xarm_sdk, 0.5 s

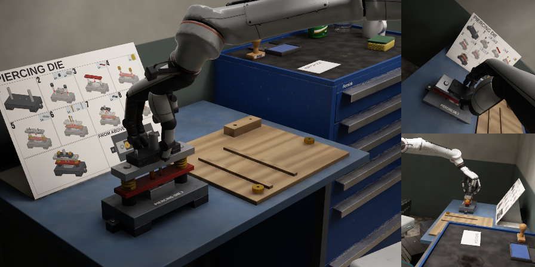R 488 464 149, -1 0 -100, 97 23 -1, 47, tips 22 32 177, 34 99 178, 9 100 178, -14 59 81, -31 58 74. Base. Camera -554 966 645, 80 -47 -38, -51 -86 -1
arm.set_servo_cartesian([488.0, 464.1, 148.5, -179.6, 0.0, 103.2])
arm.set_gripper_position(292)
arm.move_thumb(21.5, 31.6, 176.6)
arm.move_index(34.3, 99.4, 178.2)
arm.move_middle(9.0, 100.0, 177.8)
arm.move_ring(-14.3, 59.3, 81.4)
arm.move_little(-31.0, 58.1, 74.0)
base.move(0.0, 0.0, 0.0)

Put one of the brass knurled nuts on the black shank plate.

arm.set_servo_cartesian([487.7, 464.5, 157.6, -179.6, 0.0, 103.2])
arm.set_gripper_position(313)
arm.move_thumb(21.5, 30.1, 176.9)
arm.move_index(33.3, 101.7, 178.2)
arm.move_middle(9.0, 102.5, 177.8)
arm.move_ring(-14.3, 57.3, 90.9)
arm.move_little(-29.7, 55.8, 83.0)
base.move(0.2, -0.2, 0.0)
